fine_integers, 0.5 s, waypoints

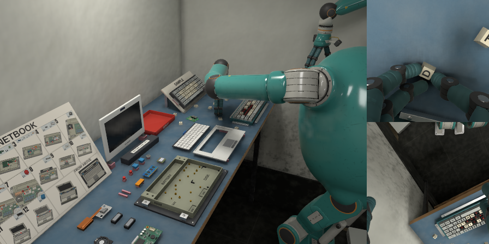R 290 -231 263, 0 0 -100, 0 100 0, 126, tips 0 -75 146, 12 74 147, -12 74 147. L 581 100 17, 1 0 -100, 68 -74 0, 7, tips 0 12 146, 12 -16 147, -12 -7 147. Base. Camera -483 1072 710, 72 -51 -46, -58 -81 -2
28989,-23099,26261,4,31414,0,12610,0,-7489,14559,1151,7362,14674,-1152,7362,14674,58070,10036,1714,-29277,-11372,-94,653,0,1245,14588,1152,-1552,14680,-1152,-686,14664,0,0,0

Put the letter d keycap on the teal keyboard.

29015,-23086,26277,-1,31413,-2,12610,0,-7487,14559,1152,7360,14675,-1152,7360,14675,57342,9573,4748,-30090,-8654,10,71,0,825,14464,1151,-1292,14573,-1151,-641,14542,9,4,3
